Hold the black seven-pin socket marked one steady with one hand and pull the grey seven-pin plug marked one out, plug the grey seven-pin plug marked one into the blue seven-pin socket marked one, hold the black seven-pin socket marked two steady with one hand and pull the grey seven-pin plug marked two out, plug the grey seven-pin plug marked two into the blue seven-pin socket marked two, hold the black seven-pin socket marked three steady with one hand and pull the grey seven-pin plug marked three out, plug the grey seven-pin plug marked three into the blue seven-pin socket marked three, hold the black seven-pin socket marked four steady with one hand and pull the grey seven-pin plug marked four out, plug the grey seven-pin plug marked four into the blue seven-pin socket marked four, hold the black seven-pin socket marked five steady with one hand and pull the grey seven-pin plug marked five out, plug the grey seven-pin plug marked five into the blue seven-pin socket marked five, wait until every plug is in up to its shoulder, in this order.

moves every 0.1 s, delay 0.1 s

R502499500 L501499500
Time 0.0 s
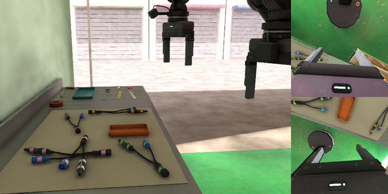C512 R521522478500600500451500587110e577442525 L562534391500600500550500413110e597426335

B502499498
L502500499 B508497494
B516494489
B524491484
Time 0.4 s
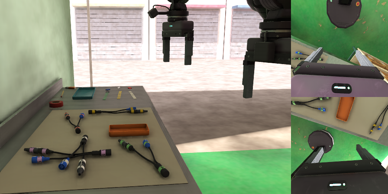C512 R520521479500600500452500588110e576442526 L560534391500600500548500412110e595426335

B530488479
L499500500 B536486474
B542484470
B546482467
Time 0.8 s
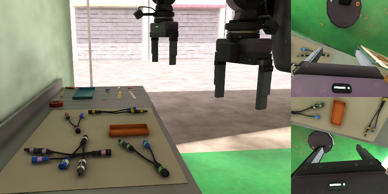C512 R508522485500600500458500591110e569442527 L542534394500600500542499409110e576426336

R501499499 B549480465
B551479463
B553479462
B553479462
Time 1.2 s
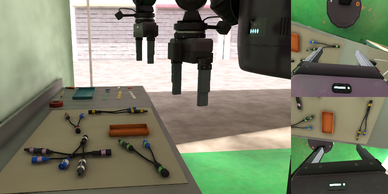C512 R493522495500600500469500595110e558442531 L516534402500600500532499405110e544426340

B551479463
B548480465
B545482467
B541484471
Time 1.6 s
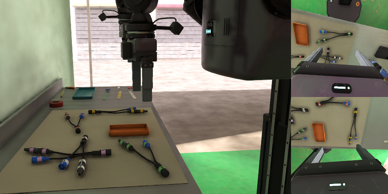C512 R479522507500600500478500598110e547442536 L493534411500600500522499402110e511426348

B535487475
B529489479
B522492484
B515494490
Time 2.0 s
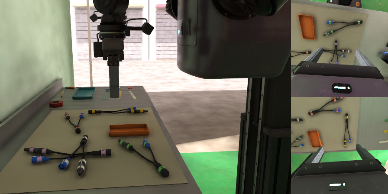C512 R470522516500600500486500599110e540442540 L476534420500600499514499401110e489426355

B507497495
hold
hold
hold
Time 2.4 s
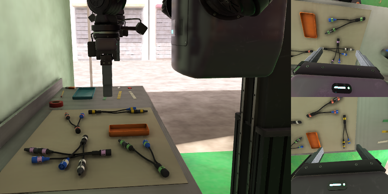C512 R468522519500600500488500599110e538442541 L472534423500600499512499401110e483426358

hold
hold
hold
hold
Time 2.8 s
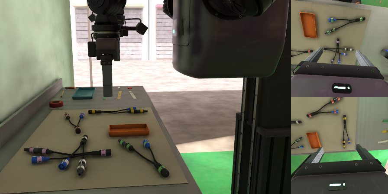C512 R468522519500600500488500599110e537442542 L472534423500600499512499401110e483426358

hold
R500500495499496500460e498494498 L500500496501496500460
R498502490496491500460e496493497 L498502492502491501460
R495505482493484501460e492503502 L497504486502484501460
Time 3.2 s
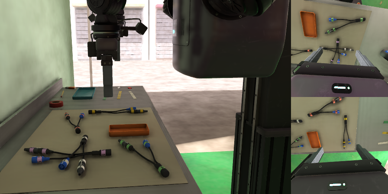C512 R468522518500600499486501599110e537441541 L472534422500600500515500401110e483426357

R492507476491478501460e488511508 L495505482502478500460
R492509470489474502460 L494507480503474499460
R491510466489473503460 L494509480503473499460
R492513462489473504466 L494510480503473499460
